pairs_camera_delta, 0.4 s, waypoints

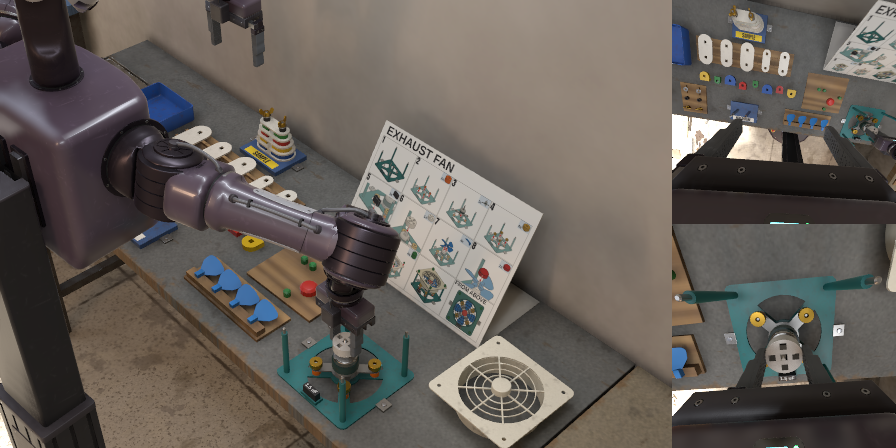R 18 219 1829, 1 76 65, 67 48 -56, 46. L -193 -342 1912, 1 76 65, 73 44 -52, 110. Base. Camera 1452, -1 -76 -65

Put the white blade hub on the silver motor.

R: position x=+0 y=+3 z=+3 rotation rx=-0.1 ry=+0.0 rz=+0.0 grip=-12 | L: position x=+0 y=+0 z=+0 | base forward=+0 left=+0 turn_left=+0.0
